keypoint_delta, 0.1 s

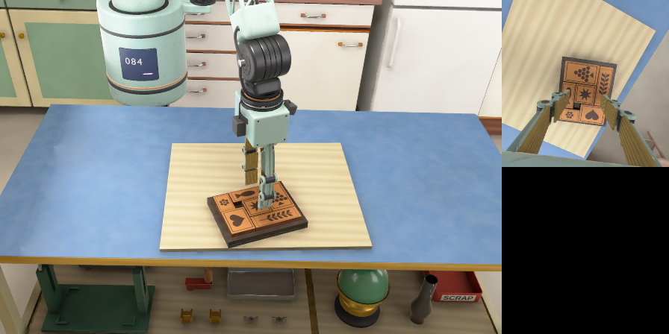R 41 819 962, 0 100 0, 36 0 -93, 80. Camera 924, 2 62 79, 100 -3 0

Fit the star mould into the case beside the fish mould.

R500452500491500523509501478
